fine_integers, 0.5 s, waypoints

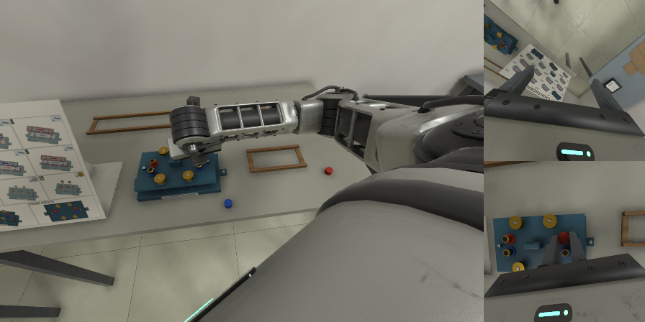R 454 -154 911, 45 -15 -88, -31 -95 0, 21. L 411 368 1353, 0 0 -100, 0 100 0, 110. Base. Head -36 52. Camera 101 -44 1330, 50 -36 -79, -59 -81 0
45440,-15438,91106,29341,-4704,7372,2091,41085,36803,135268,-9,31411,-2,11000,0,0,0,-6300,9090

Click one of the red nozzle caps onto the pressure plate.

45413,-15377,89153,29392,-4729,7332,37,41088,36795,135270,-4,31410,2,11000,-17,-5,1,-6297,9088
